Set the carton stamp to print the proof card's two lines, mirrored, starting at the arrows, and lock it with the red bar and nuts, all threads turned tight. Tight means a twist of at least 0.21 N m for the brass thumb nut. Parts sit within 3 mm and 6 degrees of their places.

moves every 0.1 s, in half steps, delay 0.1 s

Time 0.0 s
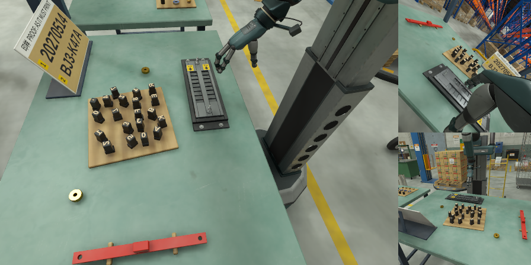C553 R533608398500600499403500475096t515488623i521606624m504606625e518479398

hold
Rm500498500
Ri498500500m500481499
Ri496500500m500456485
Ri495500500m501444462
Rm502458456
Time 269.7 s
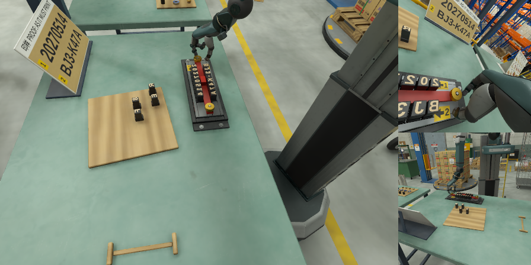C553 R504627438500600500414500551020t515522624i515570625m506543574e546487418

R454500469500490500500i500502500
R483498461500492500500
R509498463501494502500t507509500
R521500487500500500500
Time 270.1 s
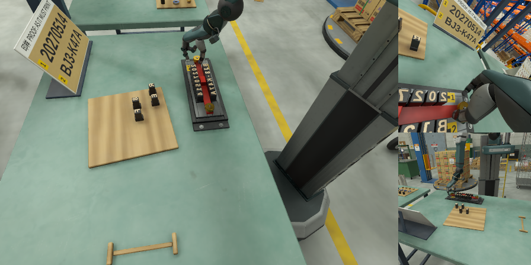C553 R498627431500600500411500545023t514520625i515571625m506543574e543488413

R520500515500506500500t501501500
R516500522500506500500
R509500516500504500500t499499500
hold
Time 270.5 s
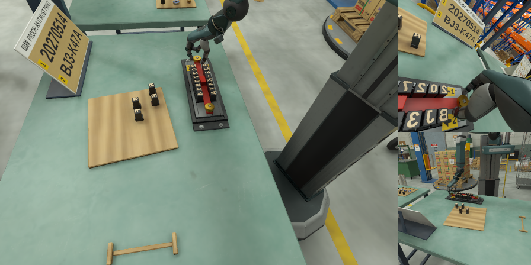C553 R502627433500600500412500547020t516522625i515572625m506543574e544488414

R501500502
R501500502
hold
hold
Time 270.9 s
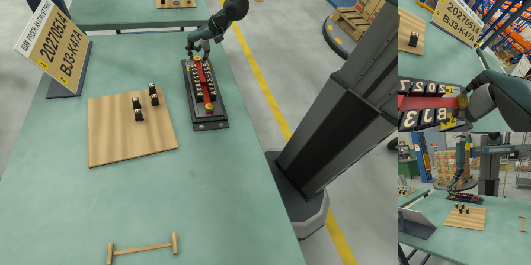C553 R502627434500600500412500548020t515522625i515572625m506543574e544488415

hold
R500500500
R499502503
hold
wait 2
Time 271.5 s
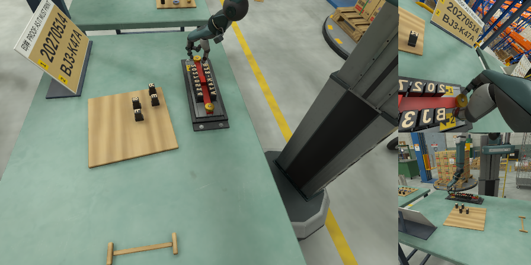C553 R502627434500600500412500548020t515522625i515572625m506543574e544488415

Rt500505500i500496500
hold
Rt500505500i500496500
Rt500505500i500496500
Rt500501500i500499500
Rt500504499i500496499
Rt500508498i501492498m500500497
Rt500510497i501490497
Rt501510497m500500497
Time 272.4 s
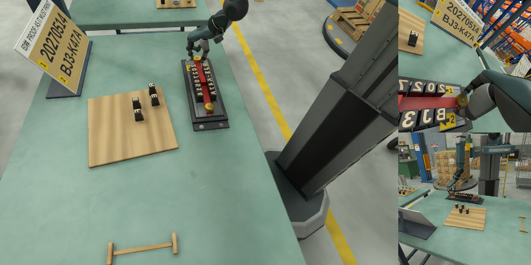C553 R502627434500600500412500548013t515527625i515568625m506543573e544488415

Ri501490498m500500497
Rt501510498m500500497
Rm500500497
Rm500500497
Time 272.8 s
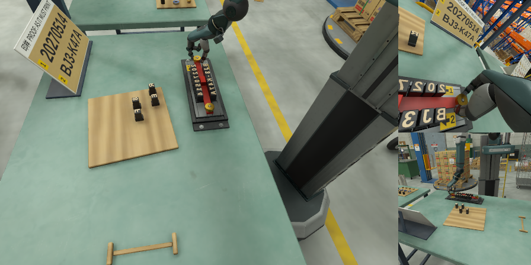C553 R502627434500600500412500548012t515528624i515567625m506544569e544488415

hold
Rm500500497
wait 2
Rm500501498
hold
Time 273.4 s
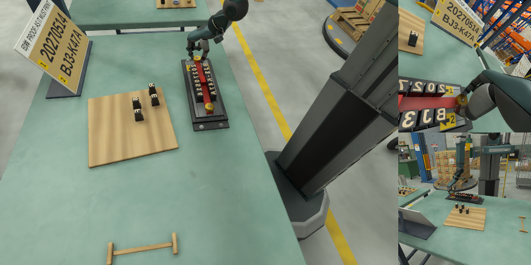C553 R502627434500600500412500548012t515528624i515567625m506544565e544488415

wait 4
Rt501505499i501495499m500500501
Rt500496500i500504500m500500502
Rt498495500i502505500m500500503
Rt492497500i507503500m500500503
Rt486502500i513498500
Rt484507500i515493500m500500502
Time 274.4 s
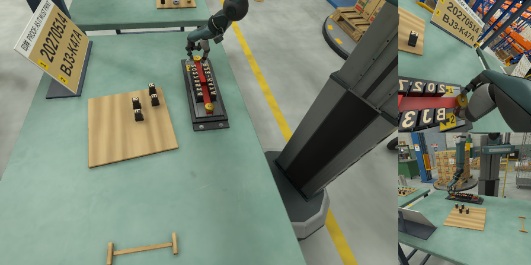C553 R502627434500600500412500548018t514524624i516571625m506545565e544488415

Rt489509500i511492500
Rt498510500i503491499m500500502
Rt506512499i495489498
Rt510513499i493488497
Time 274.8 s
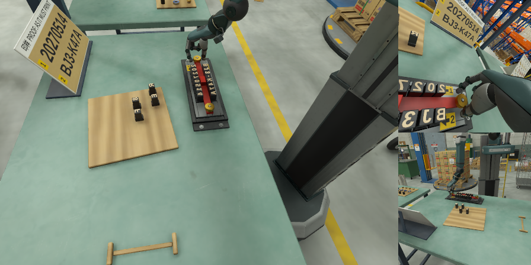C553 R502627434500600500412500548007t498532625i533563625m506544568e544488415

Rt510507500i494492498
Rt511507499m500500501
Rt511507499i494493497
Rt512507498i493493497
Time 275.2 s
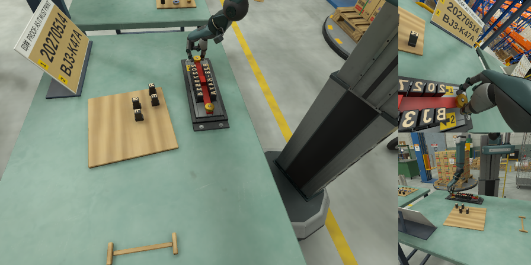C553 R502627434500600500412500548004t501534625i529561625m506545569e544488415

Rt513507498i492493497
Rt515508498i493493497
Rt515509497i493492497
Rt516510497i494491497
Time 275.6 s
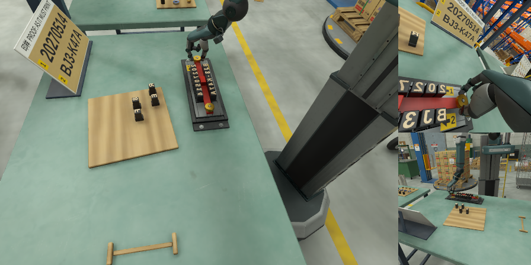C553 R502627434500600500412500548008t503531624i522564625m506545570e544488415

hold
Rt511498501i496502500
Rt510496501i497505500
R504498505t509496500i498506500
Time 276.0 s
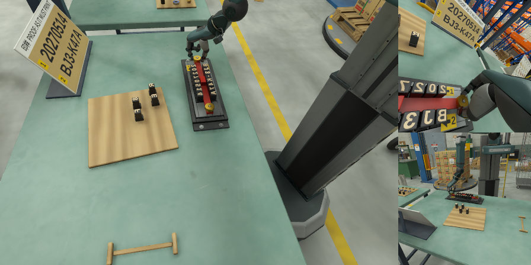C553 R501627433500600500412500547013t508527624i516566625m506545570e544488415

Rt497497500i503503500
Rt488500500i511499500
Rt483505500i516494500
Rt485508500i515492500
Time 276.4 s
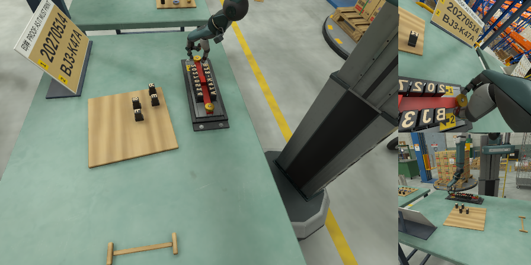C553 R502627434500600500412500548019t511524625i519571626m506545570e544488415

Rt493510499i507491499
Rt502512499i498490498
Rt509513499i493488497
Rt511508500
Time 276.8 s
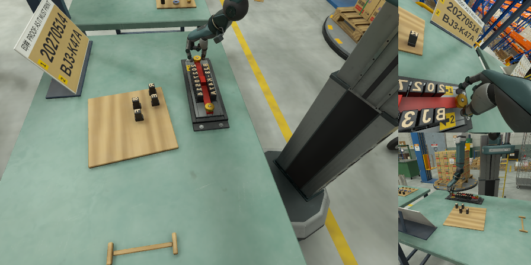C553 R502627434500600500412500548004t499534624i532561625m506545570e544488415

Ri495492498
Rt511506499i495493497
Rt511506498i493493497
Rt513507498i493493497
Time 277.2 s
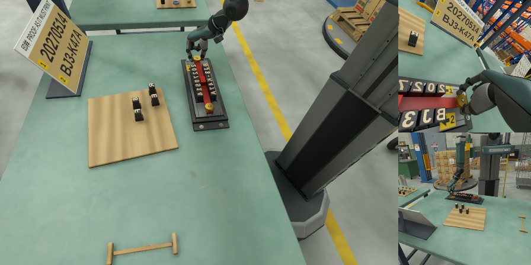C553 R502627434500600500412500548004t501534624i528561625m506545570e544488415

Rt515507498i492493497
Rt515509498i492493497
Rt514510497i492492497
Rt514512497
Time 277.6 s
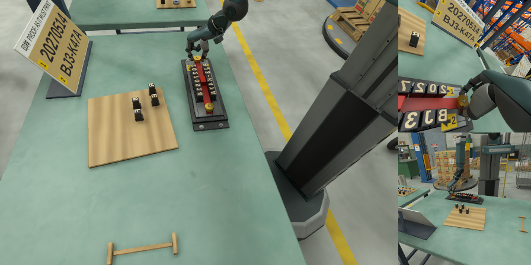C553 R502627434500600500412500547011t506529624i520565625m506545570e544488415

Rt510512497
Rt510507499i499496499
Rt510499500i498504500
Rt511496500i498507500
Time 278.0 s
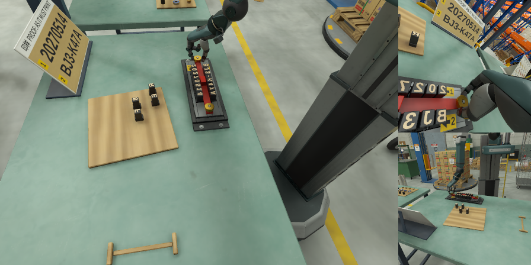C553 R502627434500600500412500547013t507527624i516566625m506545570e544488415

Rt507497500
hold
Rt499499500i500501500
Ri501500500
Rt499500500i500499500
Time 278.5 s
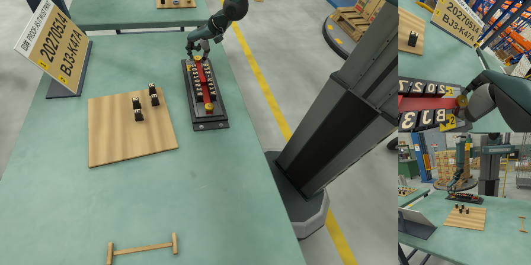C553 R502627434500600500412500548020t516524624i515572625m506545570e544488415

Rt499499500i500499500m500500502
hold
Rt499498500m500500502
R500500500496506501500m500500502
R503500501491514505500t500499500m500500502
R503500501489518506500m500500502
R503500501489518506500
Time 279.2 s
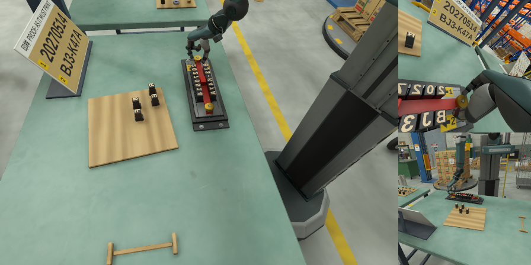C553 R502627434498600497415500552021t515522624i515572625m506544572e545488415

R501500502493512504500
Rm500500501
hold
hold
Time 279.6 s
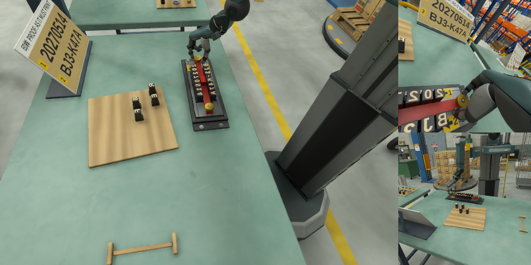C553 R502627434495600492420501559021t515522624i515572625m506544574e545488416

Rt500505500i500496500
hold
Ri500496500
Rt500504500i500496500
Rt500499500i500495500
Rt500502499i501498499
Rt500506498i501494498m500500498
R502500499t501511497i502491497m500500497
Rt501510498i501491498
